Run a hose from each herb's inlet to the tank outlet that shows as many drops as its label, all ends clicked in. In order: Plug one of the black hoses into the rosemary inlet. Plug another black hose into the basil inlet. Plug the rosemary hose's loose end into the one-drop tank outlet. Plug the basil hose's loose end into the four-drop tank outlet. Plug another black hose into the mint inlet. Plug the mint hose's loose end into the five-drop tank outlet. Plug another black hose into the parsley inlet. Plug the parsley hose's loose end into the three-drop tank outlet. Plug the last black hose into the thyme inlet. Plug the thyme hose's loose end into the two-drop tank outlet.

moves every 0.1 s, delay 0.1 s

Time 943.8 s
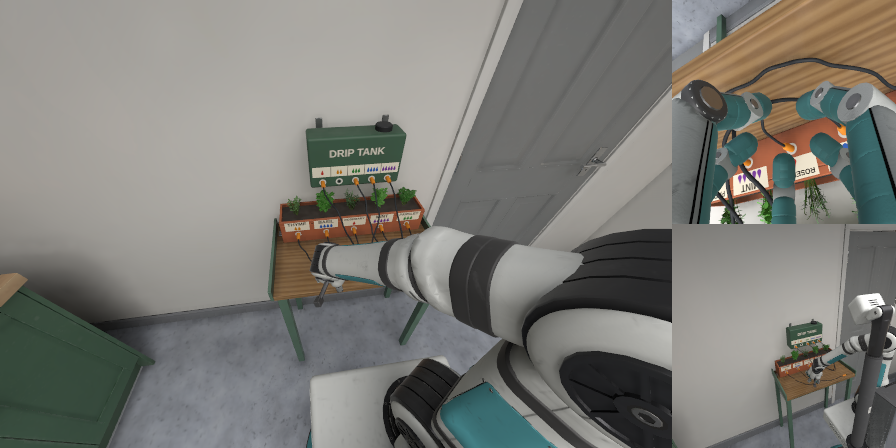C542 R501644363508587548483454587040t500472647i526491647m517523647r484522647l473491647e541527266

R551496501492511503500
R551497504493512503500
R551499506493512504500
R551499508494511504500
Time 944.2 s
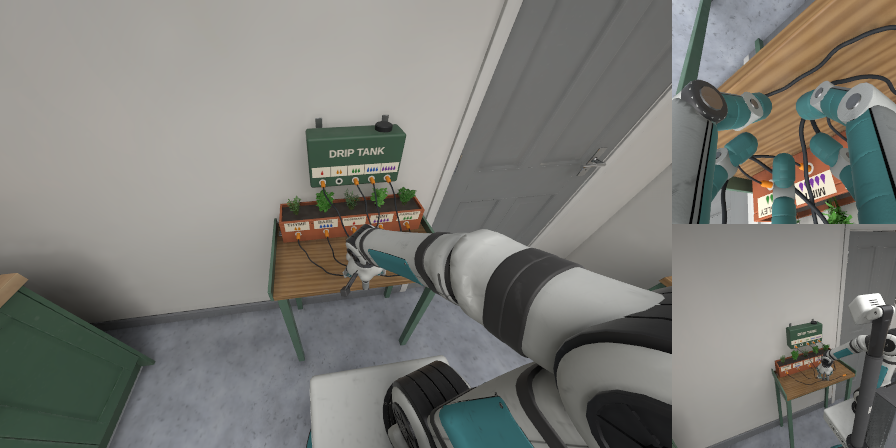C542 R523643364509593536501464593040t500472647i526491647m517523647r484522647l473491647e540527261

R551500509496511503500
R551502510497511503500
R551504511498511503500
R550505511499511502500
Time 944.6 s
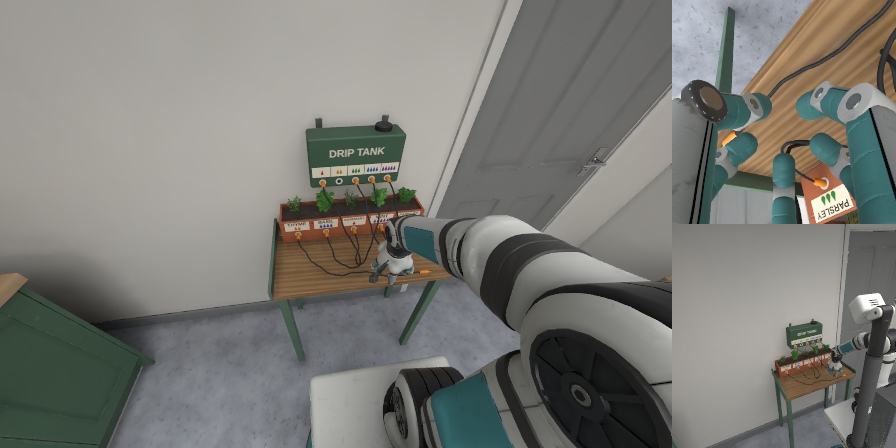C542 R548644368508595529521470593040t500472647i526491647m517523647r484522647l473491647e537527265

R549507512501511502500
R549510513501511502500
R547514514499511502500
R543519518497511502500
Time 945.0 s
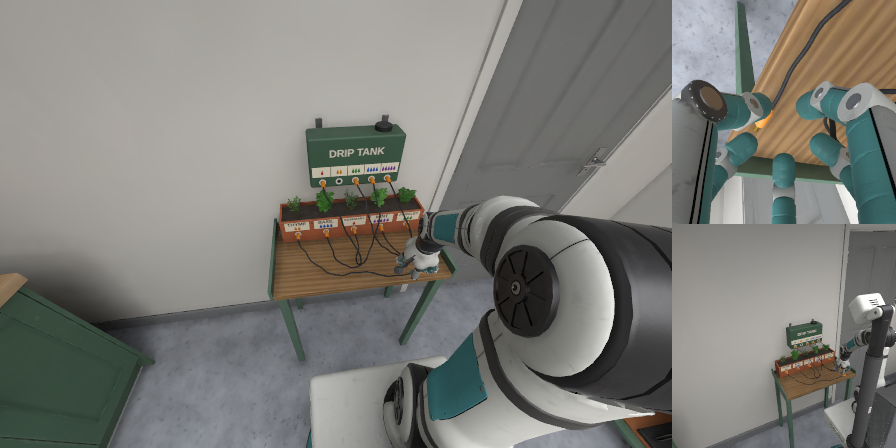C542 R566648373509596527535471589040t500472647i526491647m517523647r484522647l473491647e538527278

R535523519493510503500
R524524518488509505500
R513521516487507505500
R506517512490504503500
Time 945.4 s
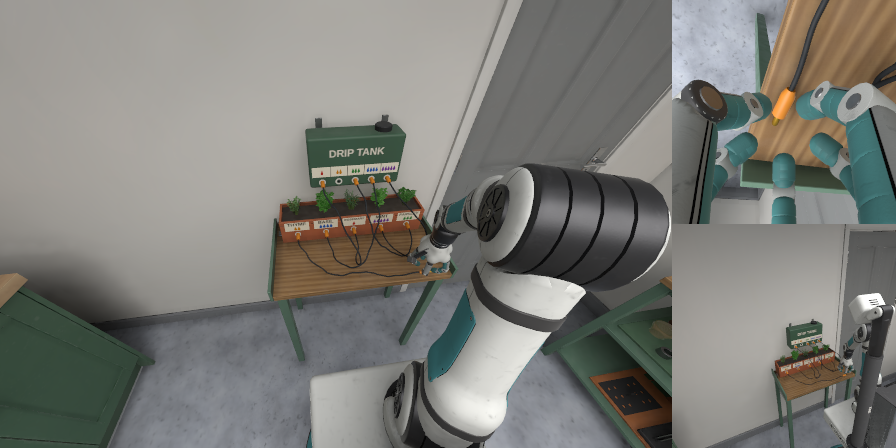C542 R578660380504600509549490586040t500472647i526491647m517523647r484522647l473491647e547531299

R502510506494502502500
R500504501
R500500499500501500500
hold
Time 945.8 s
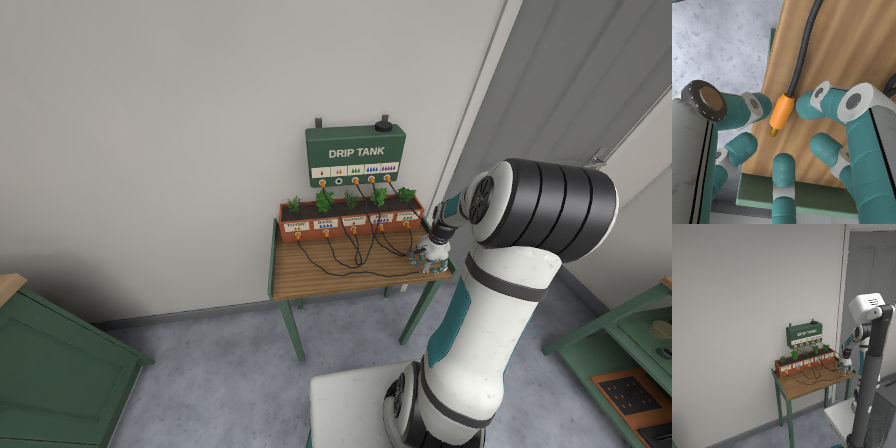C542 R578662381503600505551494586040t500472647i526491647m517523647r484522647l473491647e549534305

hold
R495511504500503500500
R491522508500506500500
R494521507500505500500
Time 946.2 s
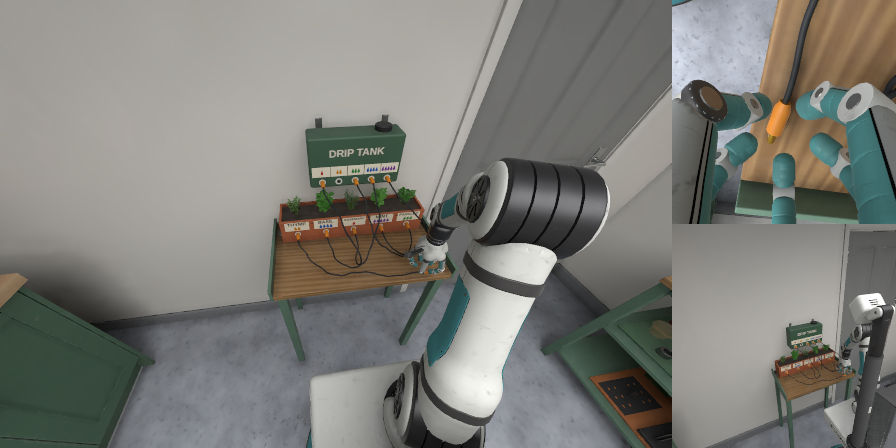C542 R576667384503600505555494583040t500472647i526491647m517523647r484522647l473491647e549535309

R498515502
R500511499m500499500
R500508498t500502500i498501500m499498500r501499500l502501500
R500505499t500505500i495502500m497495500r503496500l505502500
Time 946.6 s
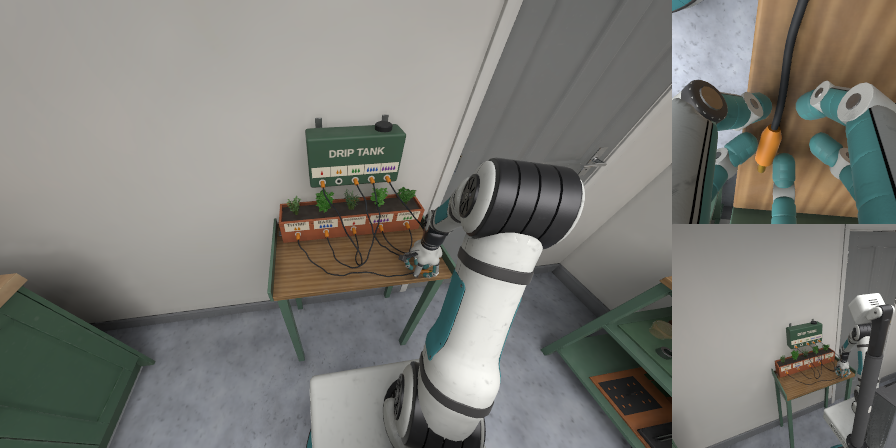C542 R575672384503600505556494582039t500472647i526491647m516522647r484522647l473491647e550537313

Rt500505500l505502500
R501501499t500505500i495502500m497495500r503496500l506502500
R501503499t500505500i495502500m496495500r503495500l500500499
Rt500505500i495502500m496495500r503495500
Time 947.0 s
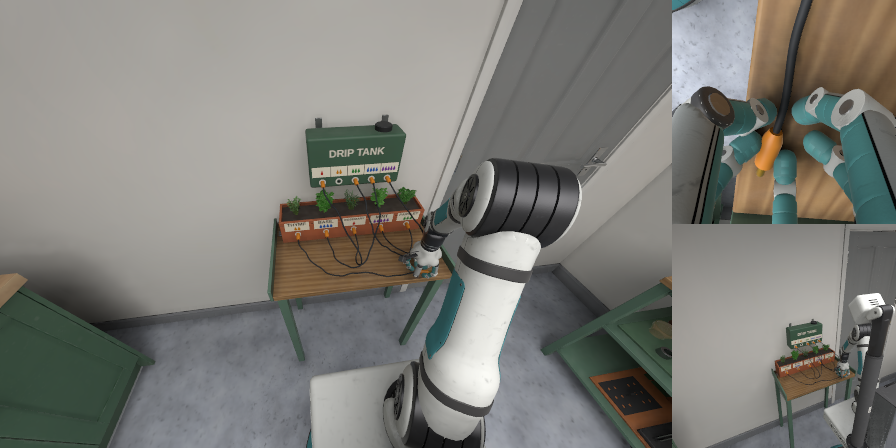C542 R575673384503600505556494582028t500479646i521494647m513517647r487520647l477492647e551538314

R500504500t500505500i494502499m496495499r503494499
R500504500t500504500i494501499m496495499r503493499
Rt500504500i495501500m496495499r503493499
Rt500504500i495501500m497496500
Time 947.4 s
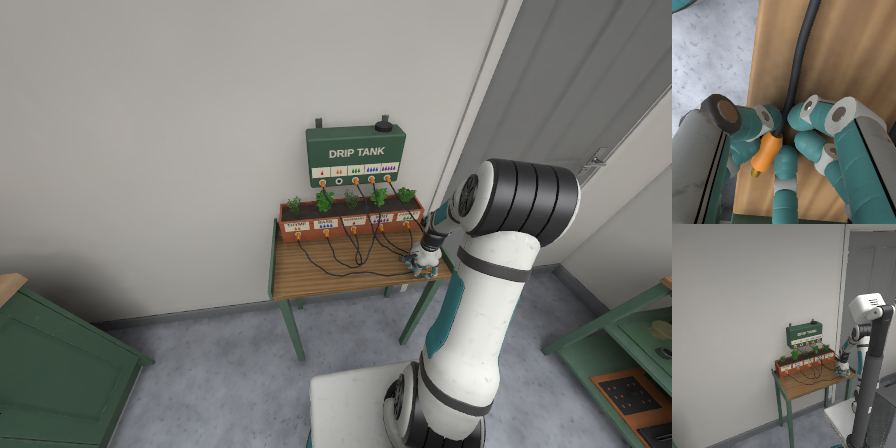C542 R575673384503600505556494582017t500483646i516495647m509512646r490516648l475491646e551538314

Rt500504500i494501500m497496500r503493499
Rt500505500i494502499m497496500r504492498l500501500
Rt500506500i498500499m497496500
Rt500501499m496495501r504491498l500501500
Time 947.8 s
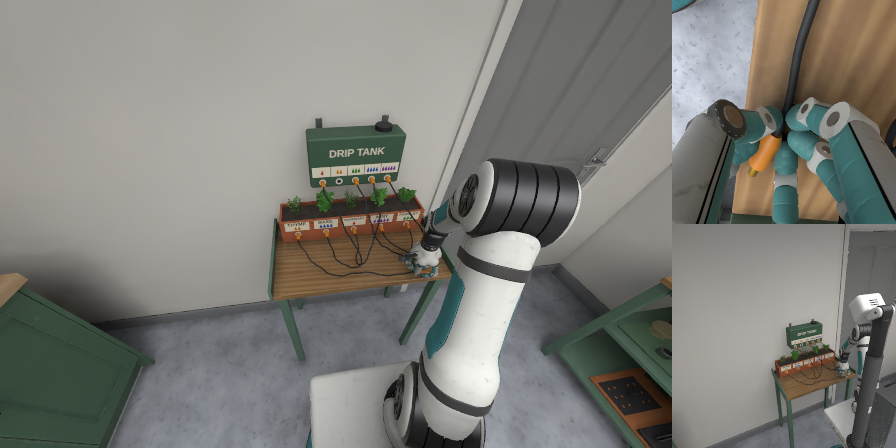C542 R575673384502600505556494582011t500486648i515496648m506508647r493514649l475491647e551538314

Rm496495502r503491498
Rm495494500r504490499
Rm495495499r505490500
R500502498m496497498r506490499
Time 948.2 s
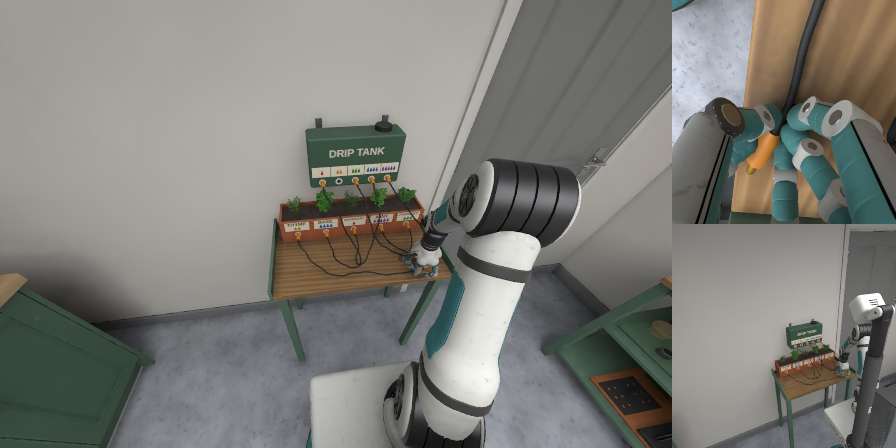C542 R576673385503600506556493582006t500483648i516495648m504502649r495510650l474489647e551538314

R499499498r505490497
R500496499t500504498i496501498m496500499r503492496l502503499
R500492499t500508496i491503496m493495496r506488493l507505497
R500488499r507487493
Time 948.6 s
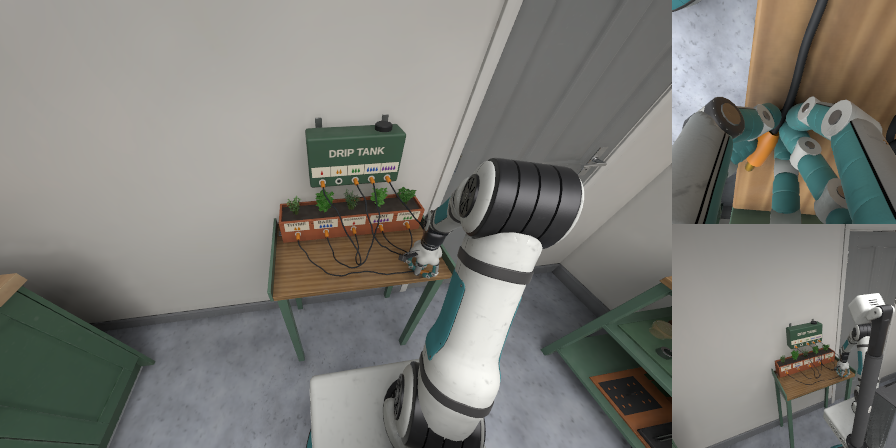C542 R575671384503600505556494582005t500483648i514496647m504501649r496509651l475489647e550537312

R501487499t500506497i494501497m494497497r505489494l504504498
R501491499l504504498
Rt500507497i494502497m494496497r506488494l505504498
Rt500508496i493502496m493495496r506487493l506504497
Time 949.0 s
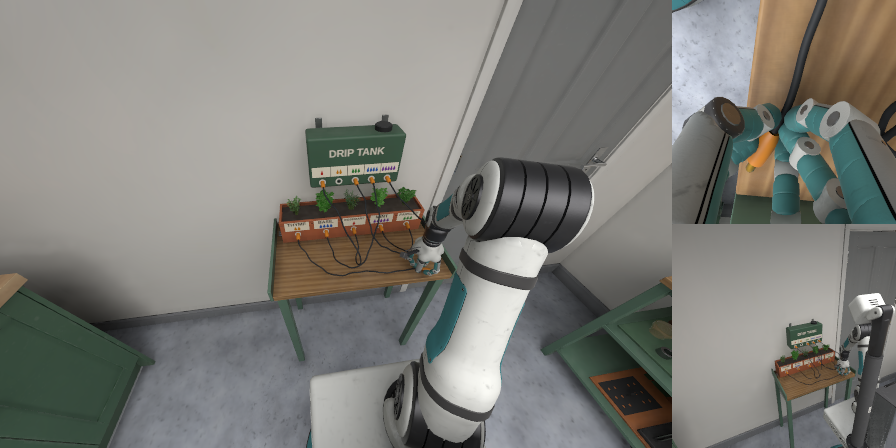C542 R575667384503600505556494582005t500483648i514495647m504501649r496509651l476490646e549536310

hold
hold
hold
R499491492500496500500
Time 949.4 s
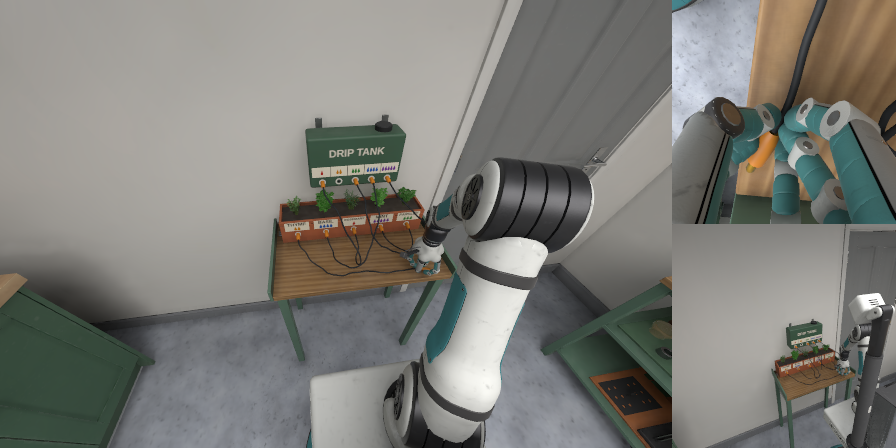C542 R575667384503600505556494582005t500483648i514495647m504501649r496509651l476490646e549536310

R498481485501492499500
R496469478501488499500
R494461473500485499500
R491456474500483498500i492503496r507487493
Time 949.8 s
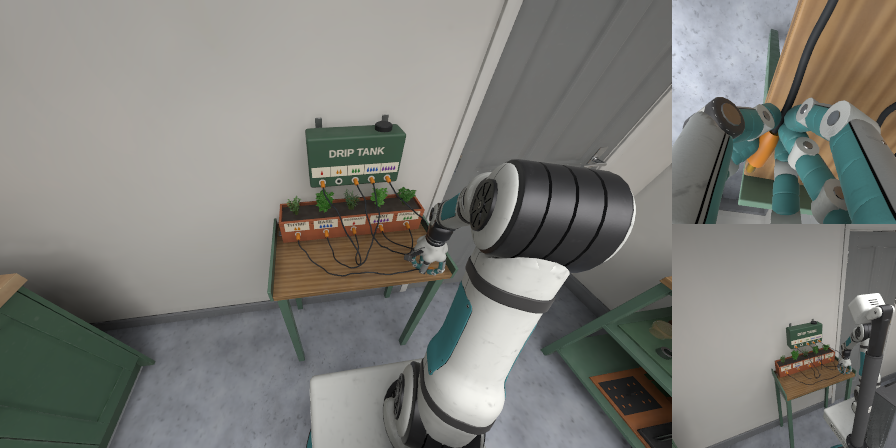C542 R573655375503600507541492591005t500483648i514495647m504501649r496509651l476490646e545530295

R489455478500483498500i491503495m492494495r507486492l507505497
R486455482500483499500t500510496i490503495m492493495r508485492l508505497
R483455485500483499500t500510495m491493494r508485491l508505496
R480454490500483499500
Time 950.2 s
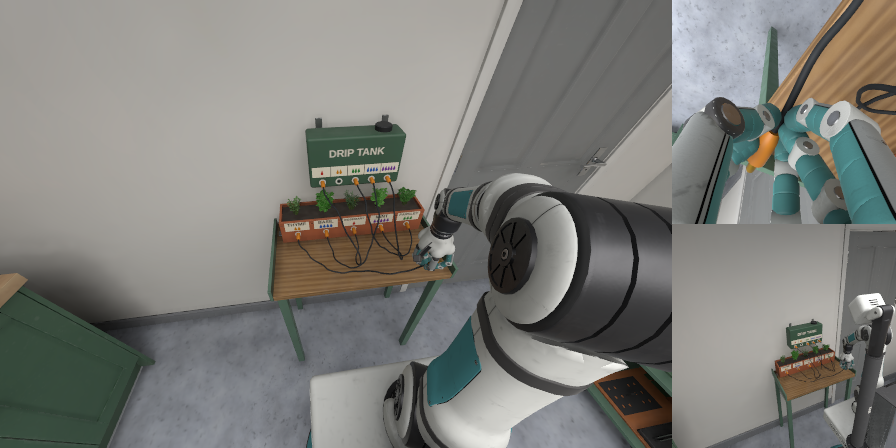C542 R567635367504600509515491598005t500483648i514495647m504501649r496509651l476490646e538526275

R479454495500483499500m491492494r509484492l508505496
R477455499500483499500
R475456502500483499500
R473458504500483499500
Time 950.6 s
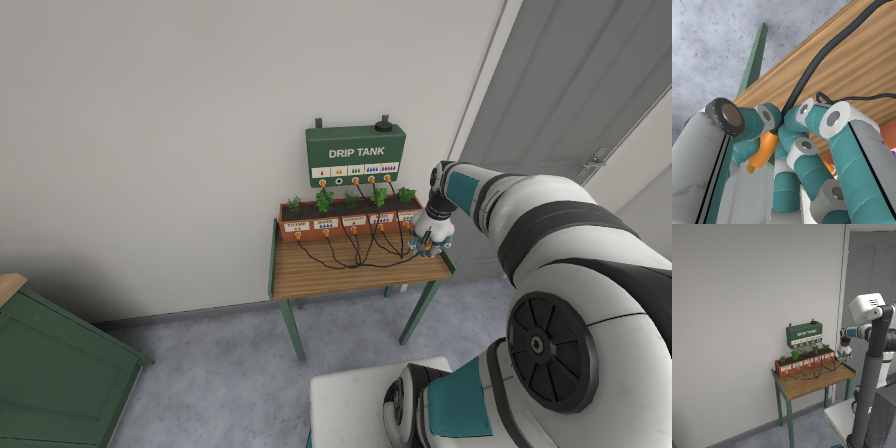C542 R557615367504599511489490599005t500482648i514495647m504500649r497509651l477490646e535527264

R471461506500483500500
R467464509501483500500
R464467511501484499500
R461473513500484499500
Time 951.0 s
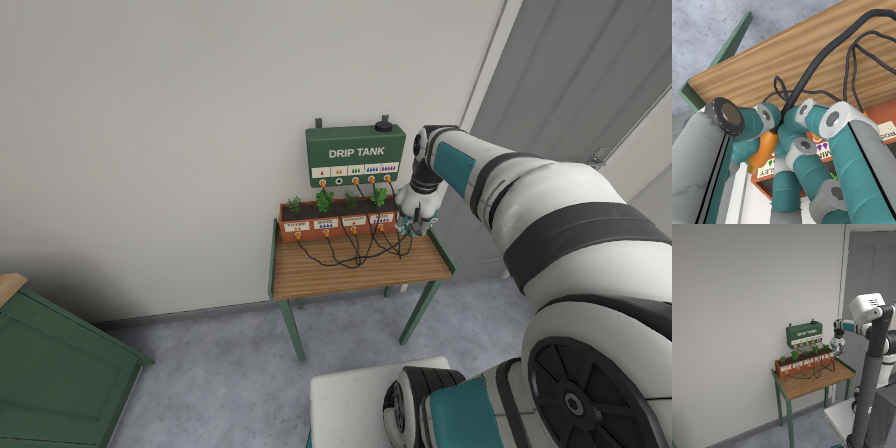C542 R542598371503599513464489593005t500482648i514495647m504500649r497509651l477490646e536527261

R458481515500483499500
R456492518500483499500
R456500521501483500500
R460506527501483500500
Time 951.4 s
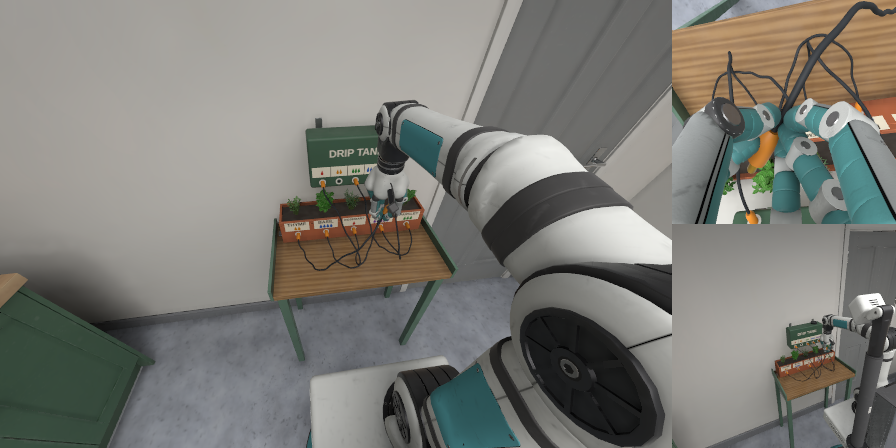C542 R522594379502599513441490580005t500482648i514495647m504500649r497509651l477490646e537526270

R464510532501483499500i490504494
R470513536501483499500
R475513540501483500500
R480513543501483500500
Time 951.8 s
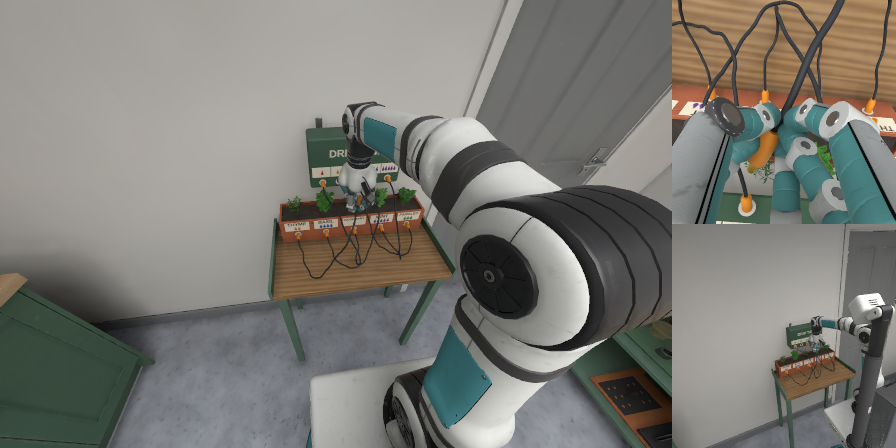C542 R508599395500599514422491561004t500482648i514495647m504500649r497509651l477490646e533528288

R484513544501483499500
R488512541501484499500
R491511537502486500500
R495508529502490500500
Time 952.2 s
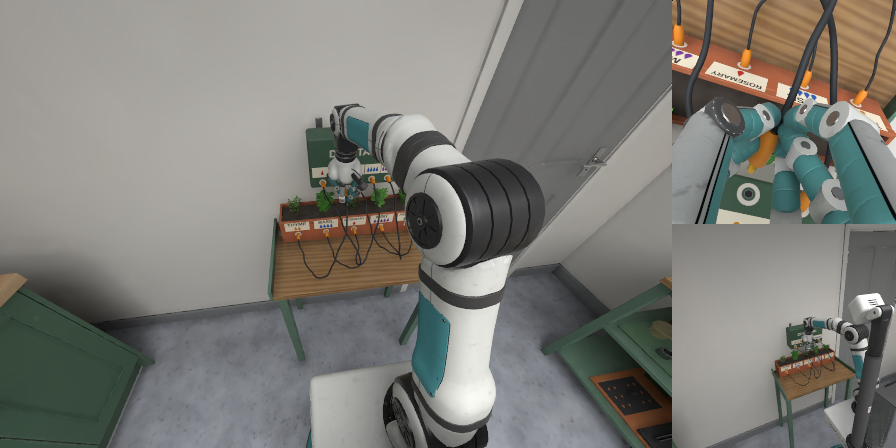C542 R501605413498599515409492540005t500482648i514495647m504500649r497509651l477490646e528533306

R498505520501493500500
R500502509501496500500
R501500502
hold
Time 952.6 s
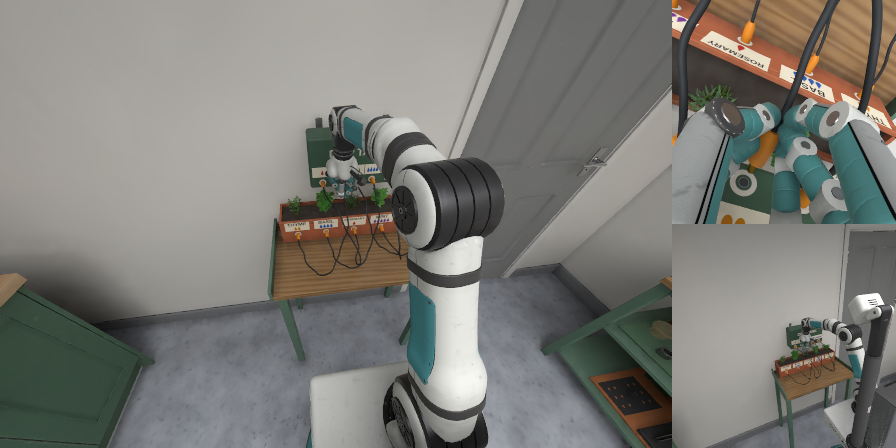C542 R500607419498599515406493534005t500482648i514495647m504500649r497509651l477490646e527536311

hold
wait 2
R499499507498500500500
R498500514496500499500
R498501513
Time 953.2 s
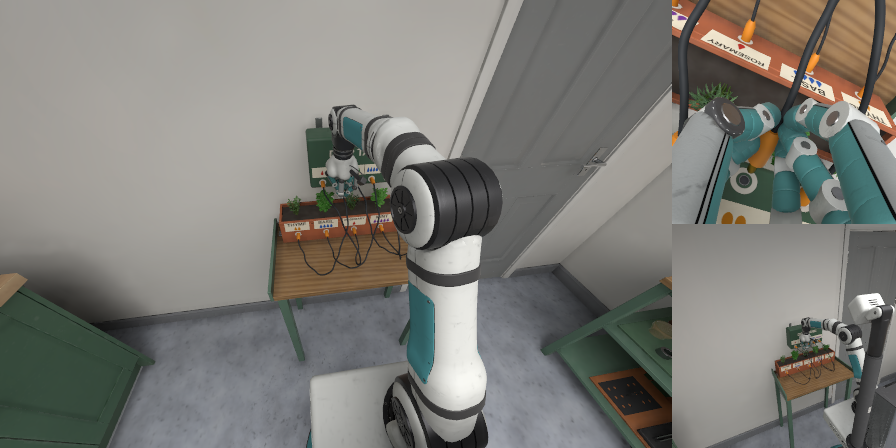C542 R500607421498599514406493534005t500482648i514495647m504500649r497509651l477490646e526539316

R499499508
R500497505
R501498504501500501500
R501498503504500501500
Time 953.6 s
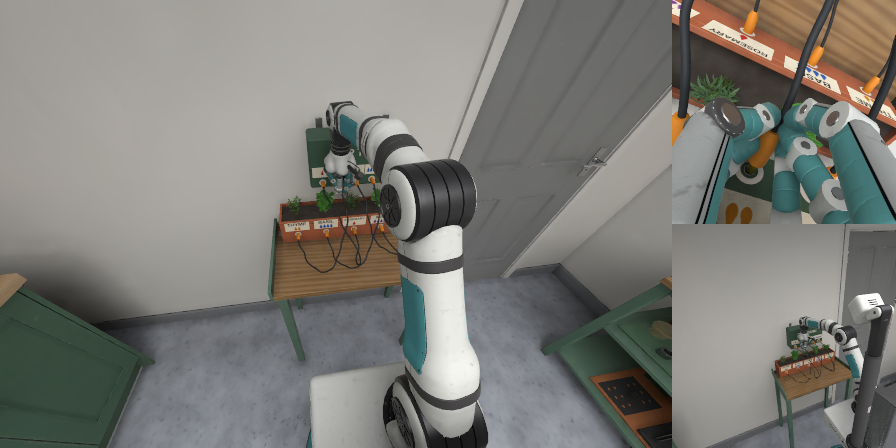C542 R499607425499599512406494534005t500482648i514495647m504500649r497509651l477490646e525540319

R501496501507500501500
R501496500t500510495i491503495m492494495r508486492l507505497
Rt500511495i490504495m491493495r508485492
R501499501501500500500l507505497
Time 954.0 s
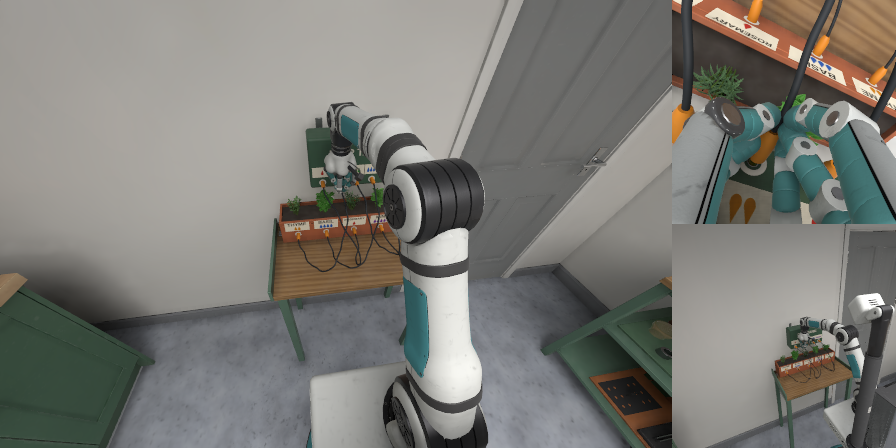C542 R499606426498598518406491534005t500482648i514495647m504500648r497509651l478490646e526539316

hold
hold
Ri490503494m491492494
hold
